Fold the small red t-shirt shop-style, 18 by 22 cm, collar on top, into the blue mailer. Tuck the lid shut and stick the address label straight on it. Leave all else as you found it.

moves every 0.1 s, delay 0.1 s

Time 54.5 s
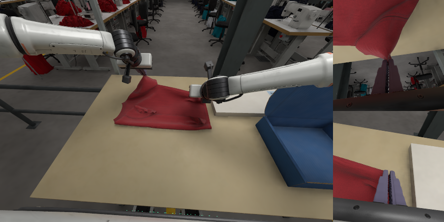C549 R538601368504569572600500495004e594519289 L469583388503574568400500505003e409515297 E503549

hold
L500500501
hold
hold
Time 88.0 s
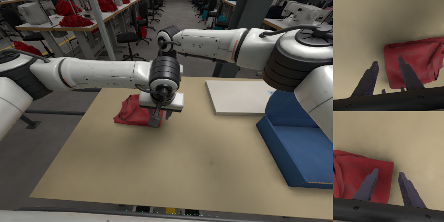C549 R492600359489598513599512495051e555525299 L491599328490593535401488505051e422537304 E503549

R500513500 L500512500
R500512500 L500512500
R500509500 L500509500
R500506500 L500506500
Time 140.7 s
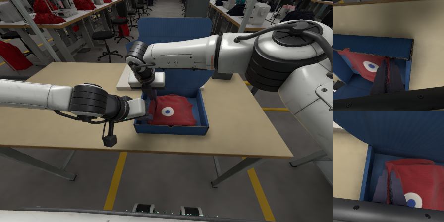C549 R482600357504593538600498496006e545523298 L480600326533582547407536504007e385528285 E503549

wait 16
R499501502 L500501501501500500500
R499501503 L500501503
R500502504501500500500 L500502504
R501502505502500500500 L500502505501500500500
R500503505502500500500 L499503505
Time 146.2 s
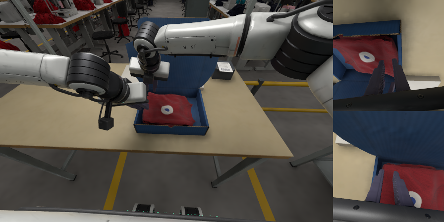C549 R480586359489590543599514496022e554516297 L475587332518585550402519504020e389518286 E503549

R517483487498500499500 L487481502496501497500
R519484486496500499500 L485482502496501497500e487496484
R520486486495499499500 L483484503495501497500
R521489485494499498500 L483485503495501497500
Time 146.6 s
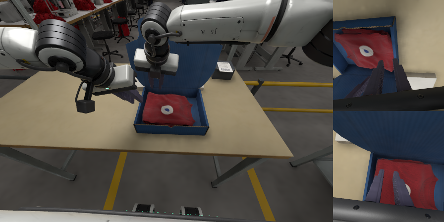C549 R488578354490591541599513496022e563510296 L469578333523587544403523504023e383517279 E503549

R520490486493500497500 L482487503496501498500
R519492487493500497500 L482489503497501498500
R518494488494499498500 L483491502497501498500
R517495488494499498500 L485492502497500498500
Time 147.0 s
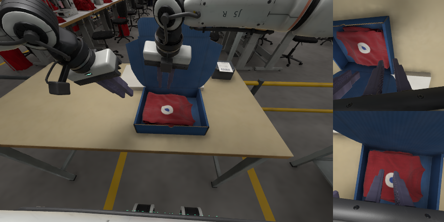C549 R497574348493594532599509496022e570508294 L461572334527589538404528504023e377518273 E503549

R515496490495500498500 L487493502497500498500
R512497492496500499500 L489495502497501499500
R507499495 L493498501
hold
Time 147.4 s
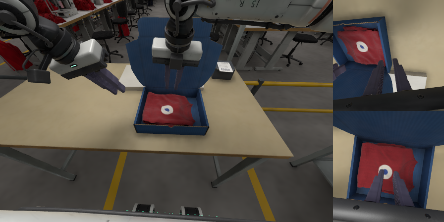C549 R503572343494597525600507496022e574507293 L455569335530589533405531504023e374519269 E503549

hold
hold
R501500493499492499500
R501500486498485497503
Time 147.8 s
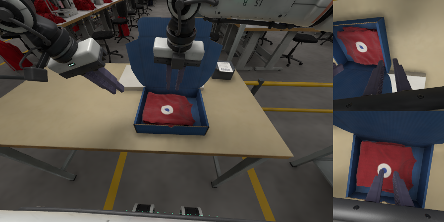C549 R504572342494597524600507497022e575507293 L455569335530589533405530504023e374520269 E503549

R501500484498482497500
R500501484498482497504
R501502484498482497500
R501501484498482498500e506499498
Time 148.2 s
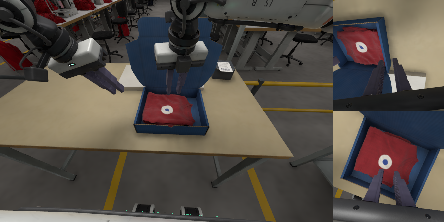C549 R504572335493598520597502524026e578508292 L455569335530589533405530504023e374520269 E503549

R501501484498482498500
R501502484498483497503
R501503484498483497500
R501503484498482497500
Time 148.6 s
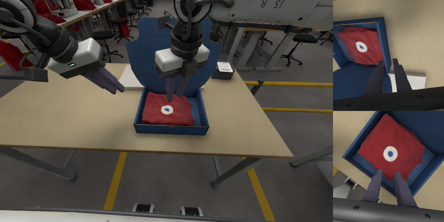C549 R505573328492598515587499549029e580508291 L455569335530589533405530504023e374520269 E503549

R502503485498482497500
R501504485498482497503
R501505485498482498500
R502507485497482498500
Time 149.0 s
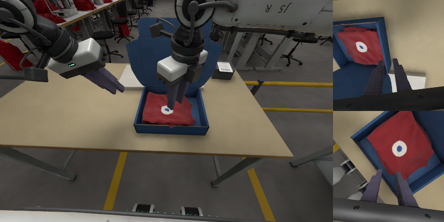C549 R505574321493599511570497572032e582509291 L455569335530589533405530504023e374520269 E503549

R502508486498483497500
R501509487498483497503
R501510488498482497500
R501511489498482497500
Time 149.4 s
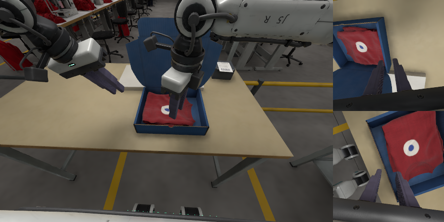C549 R506578315495600506548497588035e582512292 L455569335530589533405530504023e374520269 E503549

R501512490498482497500
R501514492498483497503
R501515494498483497500
R500516496498483498500
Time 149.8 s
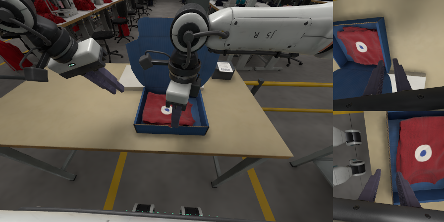C549 R506584311498600502522498597038e581515294 L455569335530589533405530504023e374520269 E503549

R500516498498487498500
R501515499499491499500
R500513499
R500511500500499500500e499503501
